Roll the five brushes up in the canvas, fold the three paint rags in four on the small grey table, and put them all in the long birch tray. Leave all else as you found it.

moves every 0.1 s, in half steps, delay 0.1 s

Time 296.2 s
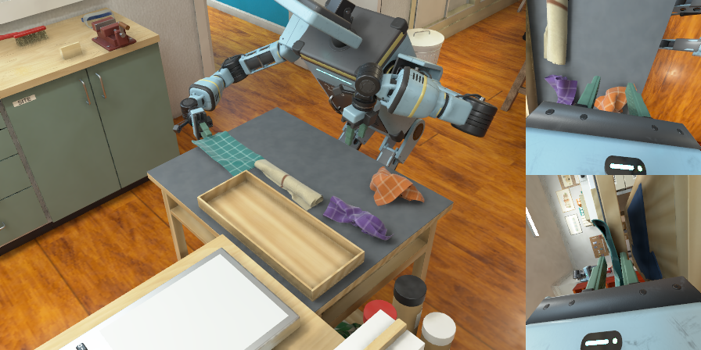C539 R436763634544505410497600504025e454752748 L557726570488598513575501566046e634699553

R500500500500500500497
hold
R500500500500500500497
hold
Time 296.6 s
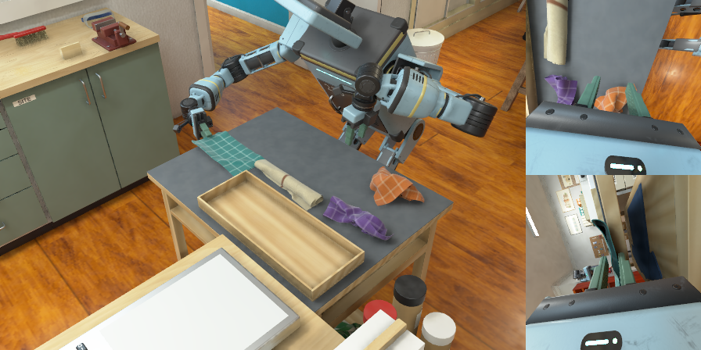C539 R436763634544505410497600504019e454752748 L557726570488598513575501566046e634699553

R500500500500500500497
hold
R500500500500500500497
hold
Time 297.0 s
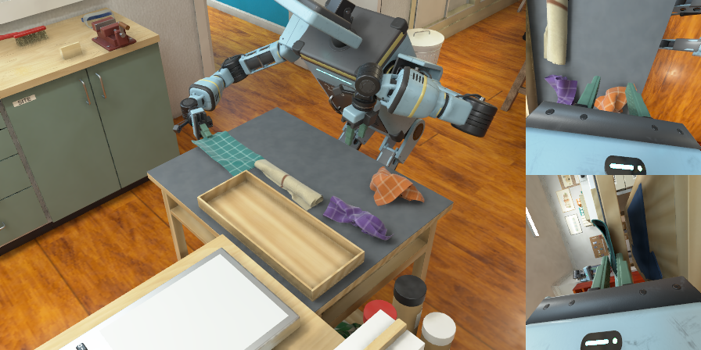C539 R436763634544505410497600504013e454752748 L557726570488598513575501566046e634699553

R500500500500500500497
hold
R500502500500500500497
hold
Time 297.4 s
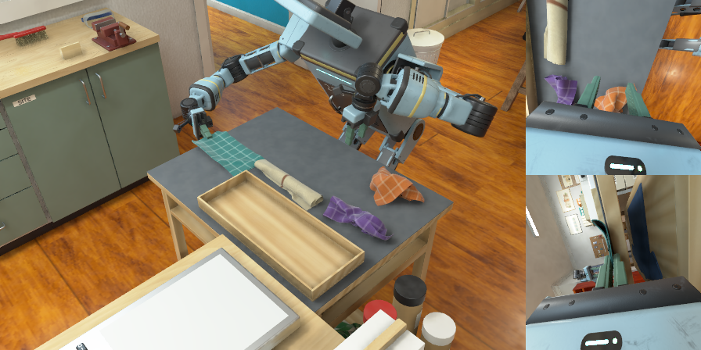C539 R436763634544505410497600504004e454751748 L557726570488598513575501566046e634699553

hold
hold
R502498499506500504500
R501490497510500509507
R503482497515500513500e493480503
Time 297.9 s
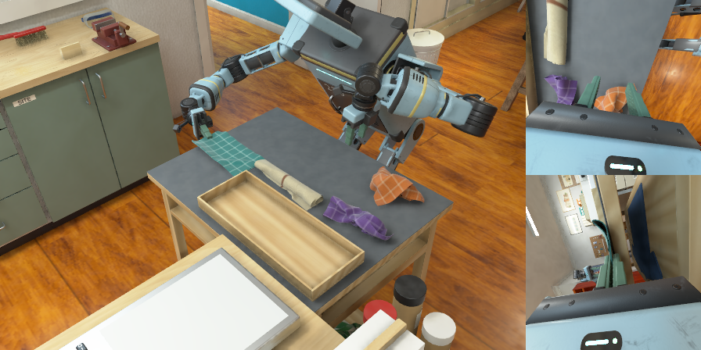C539 R436762634544506410496600505003e454751748 L557726570488598513575501566046e634699553

R504476494518500516500e491474504
R504472494521500519500
R506472493524500520500
R506470493524500520500
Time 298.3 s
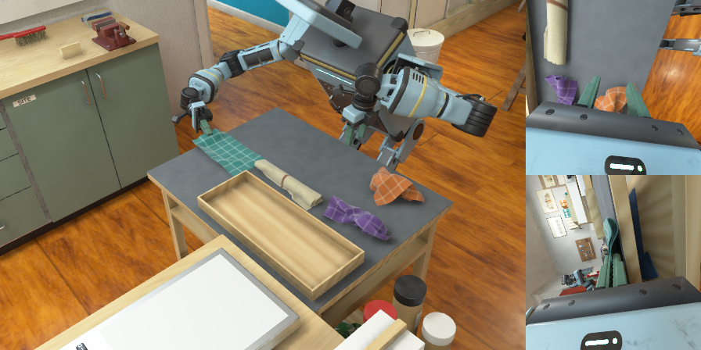C539 R437758633542523412484597518003e452745749 L557726570488598513575501566046e634699553

R504470494524500520500
R504470494524498520500
R506474493524498520500
R509474490524500520500
